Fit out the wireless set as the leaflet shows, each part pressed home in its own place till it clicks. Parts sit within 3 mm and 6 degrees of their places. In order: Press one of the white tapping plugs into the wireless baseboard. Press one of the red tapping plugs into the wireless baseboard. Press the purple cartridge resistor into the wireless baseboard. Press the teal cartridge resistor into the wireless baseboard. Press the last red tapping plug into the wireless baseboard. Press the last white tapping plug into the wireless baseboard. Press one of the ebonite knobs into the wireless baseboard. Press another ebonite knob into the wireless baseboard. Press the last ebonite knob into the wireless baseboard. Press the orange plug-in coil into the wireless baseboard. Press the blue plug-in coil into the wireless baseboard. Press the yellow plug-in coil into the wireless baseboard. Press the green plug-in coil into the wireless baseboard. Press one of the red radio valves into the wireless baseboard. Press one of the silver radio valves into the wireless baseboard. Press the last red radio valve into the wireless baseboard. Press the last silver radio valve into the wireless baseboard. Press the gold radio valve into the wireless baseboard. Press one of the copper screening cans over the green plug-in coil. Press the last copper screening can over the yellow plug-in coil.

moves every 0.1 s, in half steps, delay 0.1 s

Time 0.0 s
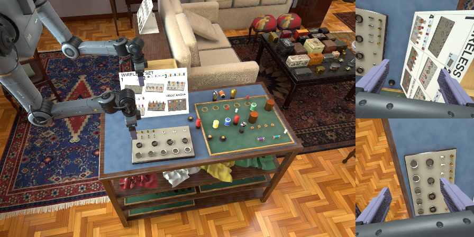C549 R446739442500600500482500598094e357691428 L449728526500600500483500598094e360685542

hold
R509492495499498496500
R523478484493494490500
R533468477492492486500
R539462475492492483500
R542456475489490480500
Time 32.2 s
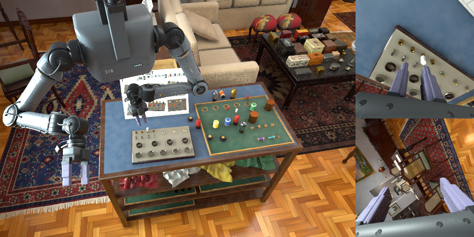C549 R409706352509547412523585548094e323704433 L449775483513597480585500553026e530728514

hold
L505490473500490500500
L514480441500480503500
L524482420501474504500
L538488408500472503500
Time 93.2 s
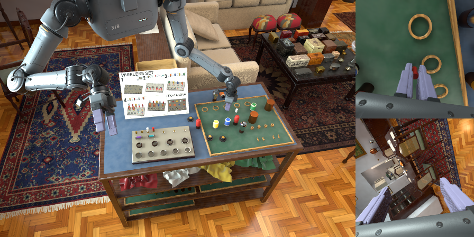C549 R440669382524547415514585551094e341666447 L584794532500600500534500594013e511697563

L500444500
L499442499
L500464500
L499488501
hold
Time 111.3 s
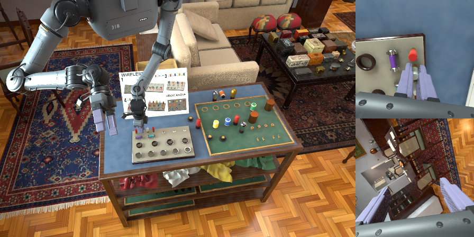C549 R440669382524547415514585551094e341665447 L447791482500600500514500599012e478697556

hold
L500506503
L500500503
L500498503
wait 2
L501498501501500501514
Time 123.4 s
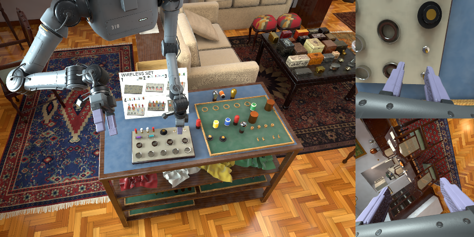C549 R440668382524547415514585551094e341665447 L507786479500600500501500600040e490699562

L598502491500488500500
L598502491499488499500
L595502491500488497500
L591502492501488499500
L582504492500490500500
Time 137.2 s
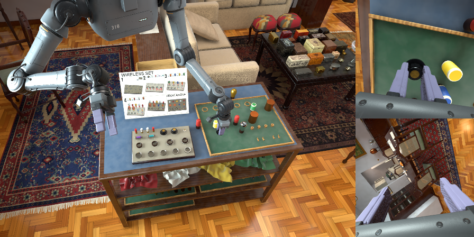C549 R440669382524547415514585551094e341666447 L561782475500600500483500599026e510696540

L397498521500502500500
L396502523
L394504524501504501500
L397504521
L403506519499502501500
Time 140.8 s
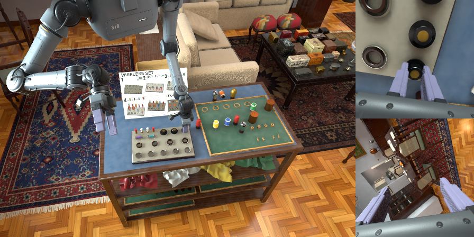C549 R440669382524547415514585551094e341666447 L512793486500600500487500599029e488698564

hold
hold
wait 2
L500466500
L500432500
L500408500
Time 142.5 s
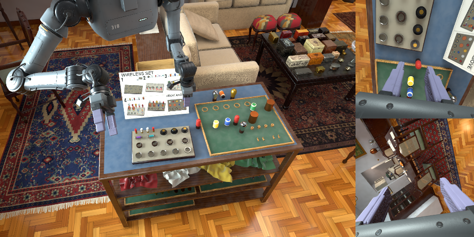C549 R440669382524547415514585551094e341665447 L512733486500600499487501599040e496697574

L500490500
hold
hold
B497501501
B488506506
B475511514
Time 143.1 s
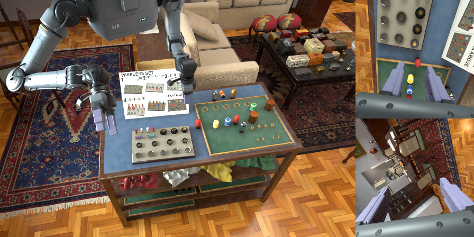C549 R440668383524547415514585551094e341665447 L512730487500600500487500599040e497697573

B462516521
B453520525
B447522528
B445523529
B447523528
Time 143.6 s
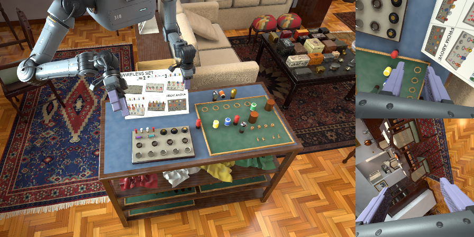C549 R450669410532547418509585552094e345666462 L513730520500600500478500598040e491697600

B453521525
B462517521
B473512515
B485506508
hold
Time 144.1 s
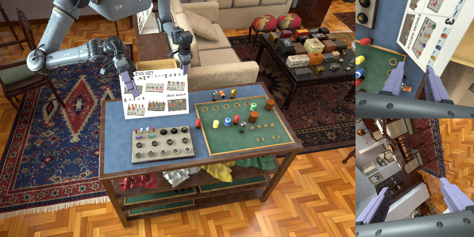C549 R457669435538547420505585553094e348665480 L510730550500600500471500596040e481697631

hold
hold
hold
hold
hold
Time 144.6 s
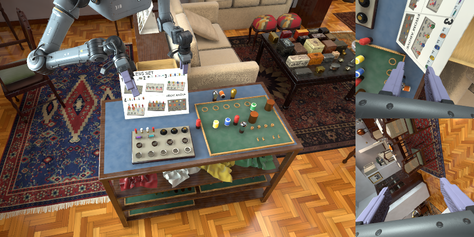C549 R457669434538547420505585553094e348665481 L510730549500600500470500596040e480697632

L533510500500492497504
L566520501500484492500
L590528504500480489500
L602532507500476489500
L606534511499474490500
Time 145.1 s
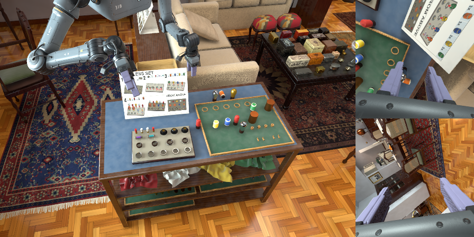C549 R457669434538547420505585553094e348665481 L525735550506600501459502591044e484698630

L605534517498472489500
L604536524498472491500
L602538531496472493500
L598538535496472493500
L595540541495470494500
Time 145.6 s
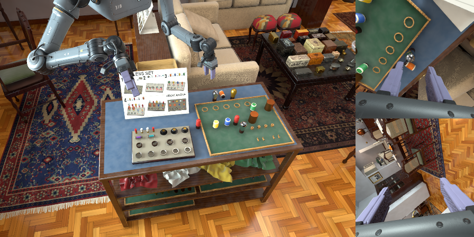C549 R457668434538547420505585553094e348665481 L554745555513599501437508577044e489698624

L593542545492468497500
L584546547490468498500
L574546551489468500500
L567548552487466501500
L553548549484466504500
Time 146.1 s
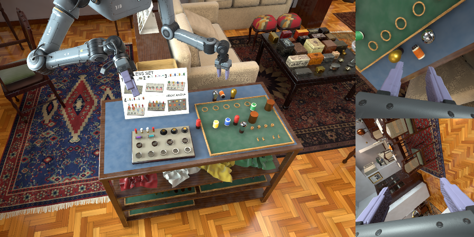C549 R457669434538547420505585553094e348665481 L577757568514599496417514554044e490698613

L539546543483468505500
L526544534481468506500
L517544525480468508500
L508542517480470508500
L501540510478472509500
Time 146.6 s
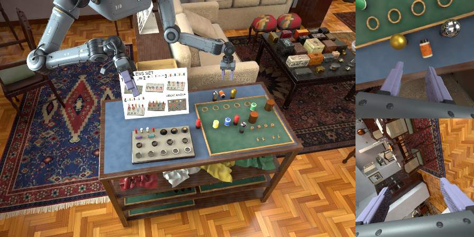C549 R457669434538547420505585553094e348665481 L586770577510598482404514523044e493696597

L494540503477472508500
L490538493476472509500
L484538485476474509500
L482536478476474509500e514488474
L480538472476476509500
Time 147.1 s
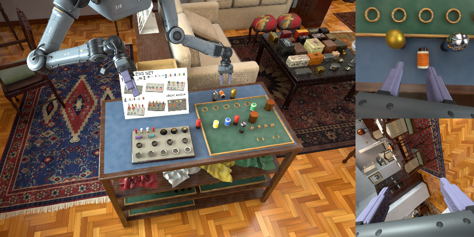C549 R457668434538547420505585553094e348665481 L584780576509592463400507495044e497692586

L480538472477478508500
L487532480484486504500
L493524490494494503500
L499514499
L500504500500500500500
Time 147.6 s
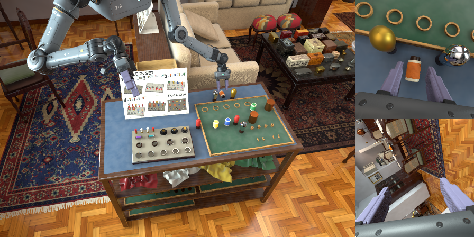C549 R457669434538547420505585553094e348666481 L580789571510587451402500480044e501689583

hold
hold
L501514499500498500500
L501530499
L500534500
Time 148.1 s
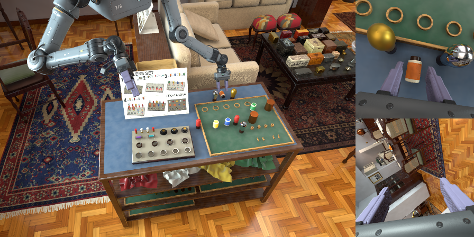C549 R457669434538547420505585553094e348666481 L580791570510587451402500480044e502689584

L500530500
L500524500
L500518500
hold
L500504500
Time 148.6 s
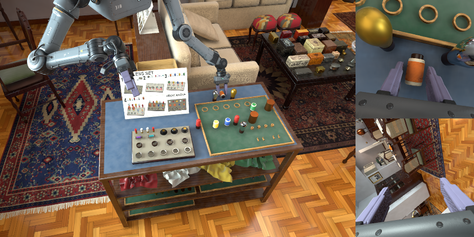C549 R457669434538547421505585553094e348666481 L580798570510587451402500480044e508690589

hold
hold
L500498500500500500494
hold
L500500500
hold
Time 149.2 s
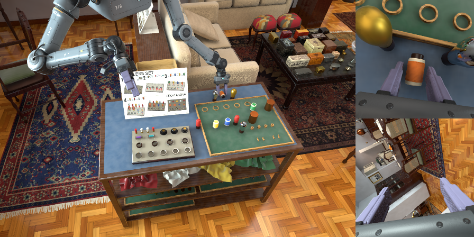C549 R457669434538547420505585553094e348666481 L580798570510587451402500480044e508690589

L500500500500500500494
hold
L500500500500500500494
hold
L500500500500500500494
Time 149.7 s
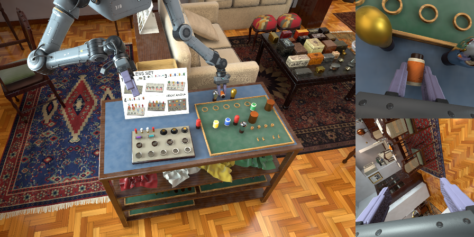C549 R457669434538547420505585553094e348666481 L580798570510587451402500480029e508690589

hold
hold
hold
L505470506500498500500
L512440513500494500500
L526422522500492500500
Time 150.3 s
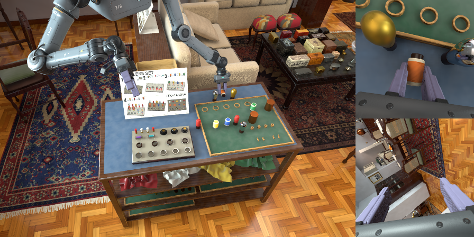C549 R457669435538547420505585553094e348666481 L581794572511587451402500478029e506690587

L540414534500490500500
L546410541500488500500
L545412543499488501500
L546412544499488501500
L549412547500486500500
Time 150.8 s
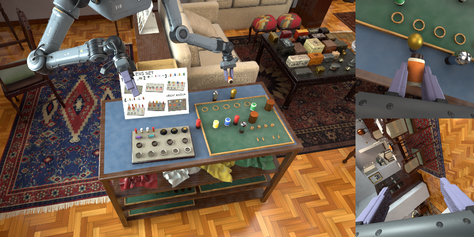C549 R457669434538547420505585553094e348666481 L592770581516586452405500468029e503688581

L549414544500486500500
L548416543500488500500
L546420541500488500500
L542426540500488500500
L537438534500492500500
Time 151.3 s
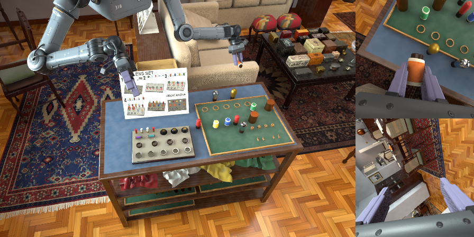C549 R457669434538547421505585553094e348666481 L605747593522587455410500456029e510686582

L531452531500492500500
L522470524
L514484515500496500500
L510494507
hold
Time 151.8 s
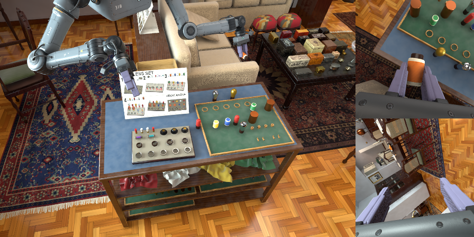C549 R457669434538547421505585553094e348666481 L611738600524587456413500451029e516685586

hold
hold
B503498499
B510492495
B519483490
B528474485
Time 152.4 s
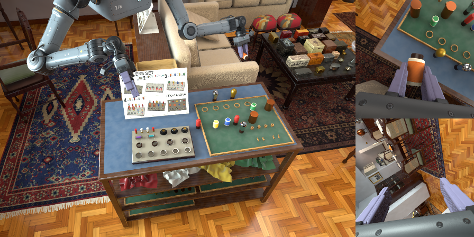C549 R456669433538547420505585553094e348666479 L612738597524587456412500452029e516685584

B535467480
B540462477
B544459475
B546458475
B545459476
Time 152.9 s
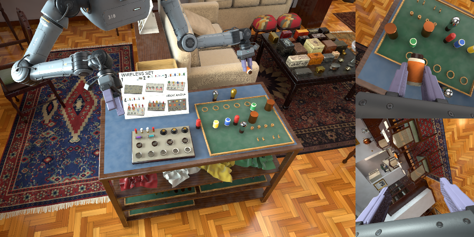C549 R442669404531547418510585552094e338666459 L610738555521587455409500459029e514685550

B542461477
B537466479
B530472483
B521480488
B512489493
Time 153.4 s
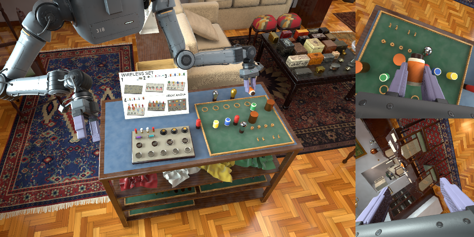C549 R425668373525547415514585551094e326666437 L605738510517587453406500466029e509685514

hold
hold
hold
hold
hold
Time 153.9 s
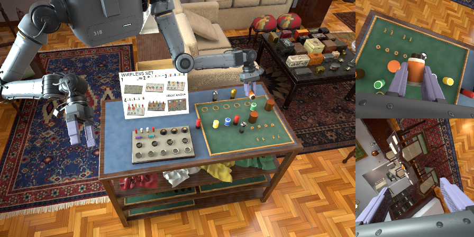C549 R423669370524547415514585551094e324666434 L604738505516587453405500467029e508685509

hold
hold
L513504493509508489500
L526510487518518481500
L528512483521522478500
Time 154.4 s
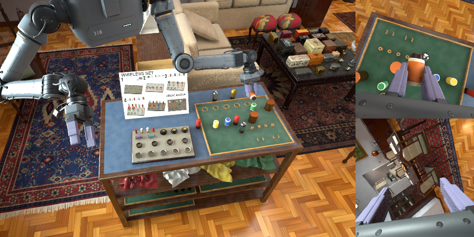C549 R422669369523547415514585551094e324666434 L606738503519588456404507472029e508686509

L526510481519522477500
L522510480519522477500
L522510477519522477500
L521510475519522477500
L518510472519522477500
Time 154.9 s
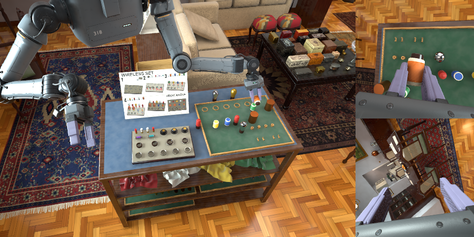C549 R422669369523547415514585551094e324666434 L613742498530590468405530496029e506688513

L513510469519524480500
L510510466519524480500
L510508464518524478500
L506510462518524478500
L502508460518526481500
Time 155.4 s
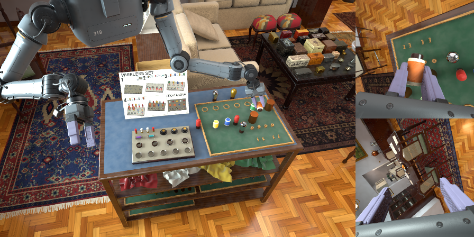C549 R422669369523547415514585551094e324666434 L616745487543587476417549527029e504691520

L499508460518526481500
L496508457516526479500
L492510456516526479500
L490510454516526479500
L488508454518528481500e499506523
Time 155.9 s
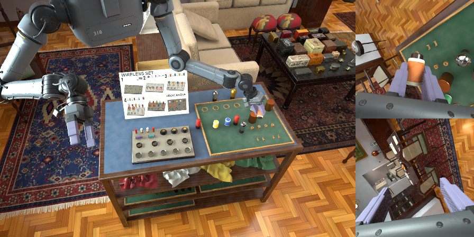C549 R422669369523547415514585551094e324666434 L615747477553582478435556552029e503693524

L482508454516528482500e499504523
L478510452516528482500
L472510449515528481500
L468508451513528482500
L464510452515530484500
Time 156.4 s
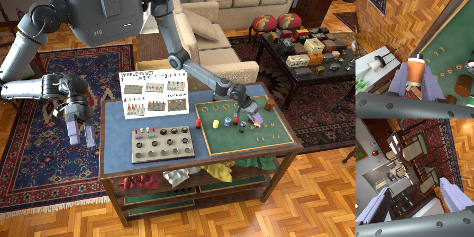C549 R423668369523547415514585551094e324665434 L609749463561575475462555574029e503694528

L461508449513530482500
L457508450513530482500
L451510453513530482500
L448510453513530482500
L442510452512530483500
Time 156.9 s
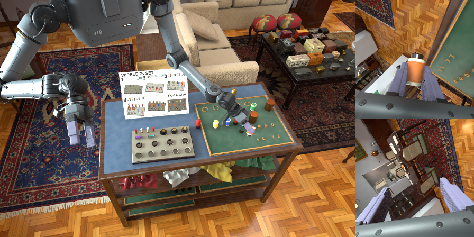C549 R422669369523547415514585551094e324665434 L596752450565568467495548588029e500695532

L437510455512532483500
L434508458512532483500e494504520
L428510460511532485500e493504522
L424510462511532485500e489506521
L416512466511532485500
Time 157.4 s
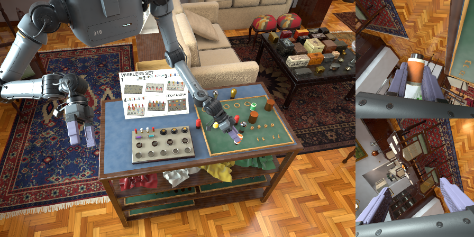C549 R423669369523547415514585551094e324666434 L576755438563562453532534588029e496697537

L412510467509532486500
L406510472508534488500
L403510475506534486500
L400512480506534486500
L395512483508534488500
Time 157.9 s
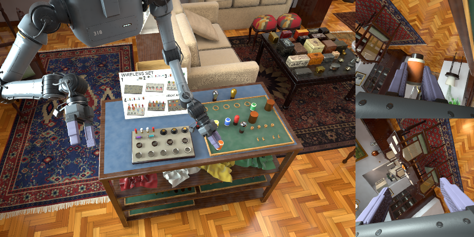C549 R423669369523547415514585551094e324666434 L552757431555558440559523577029e493698543

L391510489506534486500e490500531
L388512494505534487500e492500532
L388512500505534490500e490498534
L388510505503532492500e489498532
L389510510500530492500
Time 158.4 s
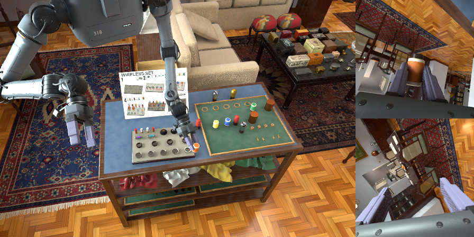C549 R423669369523547415514585551094e324666434 L522760430540556428583511555029e489698551

L389512513500530492500
L390514517500530492500
L390514523500530494500
L391516527499530496500
L394518530499528496500
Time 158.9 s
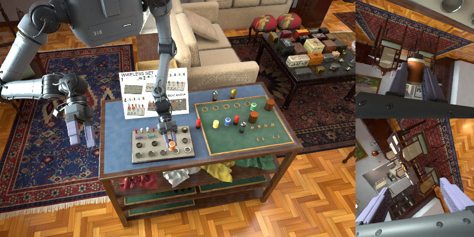C549 R422669369523547415514585551094e324666434 L491764435522554419595505529029e485697560

L395520534499526496500
L395522537497526497500
L399528541497526497500
L403532543496526496500
L412536546496524498500
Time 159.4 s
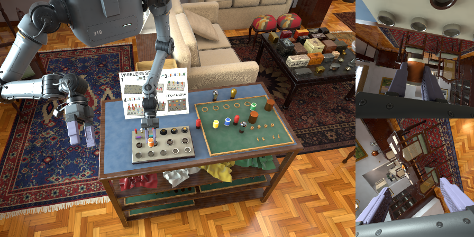C549 R422669369523547415514585551094e324666434 L463770445503552415600501505029e482696566

L423538546497522500500
L440540542497518500500
L458538531497514500500
L475534517499508499500
L488526508500504500500
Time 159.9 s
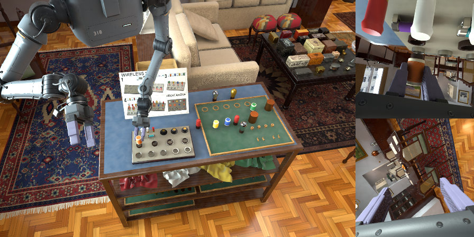C549 R422669369523547415514585551094e324666434 L446781456489549414599500488029e480696567

hold
L501504501
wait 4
L501500501
hold
L500500503
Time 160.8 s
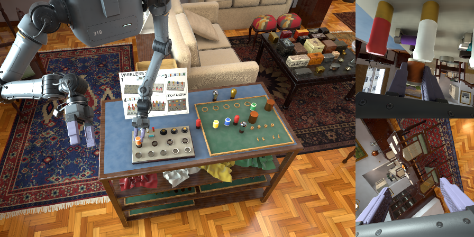C549 R422669369523547415514585551094e324666434 L445784457488549414599500487029e479696565

hold
L500500500
hold
L500504500
L500510500
L500514500
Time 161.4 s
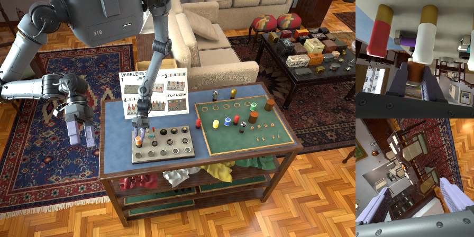C549 R423669369523547415514585551094e324666434 L445784457488549414599500487029e479696565

L500514500
L500514500
L500512500
L500510500
hold
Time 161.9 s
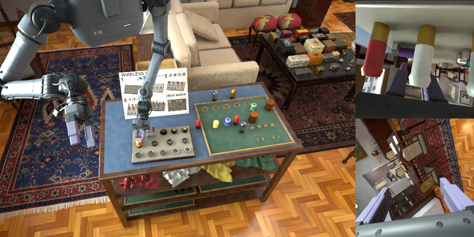C549 R423668369523547415514585551094e324666434 L445787457488549414599500487029e477697563

hold
hold
L501504501
L501500501
hold
hold
L501500501500500500515
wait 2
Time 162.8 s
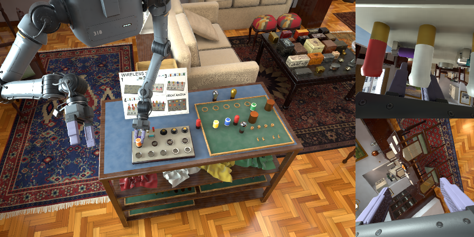C549 R422669369523547415514585551094e324666434 L445787457488549414599500487029e477697563

hold
hold
hold
hold
hold
L499468499e515496519
